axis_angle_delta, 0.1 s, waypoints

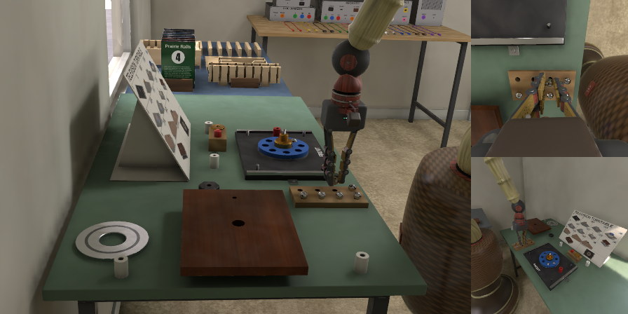R 367 -15 54, 1 0 -100, -93 -38 0, 17. Base. Camera 302 1187 577, 23 -89 -38, -96 -27 4

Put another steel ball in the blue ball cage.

position: 1.8 -1.4 2.2; rotation: 0.27 0.95 -0.15 0.1; gripper: 0.9
base: 0.1 0.0 0.0
